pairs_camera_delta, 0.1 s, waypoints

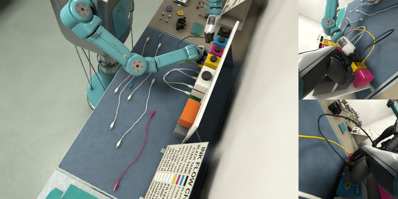R 300 -221 1275, 38 47 80, 43 -85 30, 1, tips 19 35 106, 19 57 108, 7 45 62. L 335 -319 1221, 31 56 77, 43 -80 41, 0, tips 19 -36 106, 19 -57 108, 7 -45 62. Base. Camera 1088, 6 -43 -90

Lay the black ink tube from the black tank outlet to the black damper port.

R: position x=-2 y=+0 z=+0 rotation rx=-0.8 ry=+1.5 rz=-0.7 grip=-1 thumb thumb_x=+0 thumb_y=-1 thumb_z=+0 index index_x=+0 index_y=+1 index_z=+0 middle middle_x=+0 middle_y=+0 middle_z=+0 | L: position x=-2 y=+0 z=+0 rotation rx=-1.2 ry=+1.3 rz=-1.3 grip=-1 thumb thumb_x=+0 thumb_y=+1 thumb_z=+0 index index_x=+0 index_y=-1 index_z=+0 middle middle_x=+0 middle_y=+0 middle_z=+0 | base forward=+0 left=+0 turn_left=+0.0
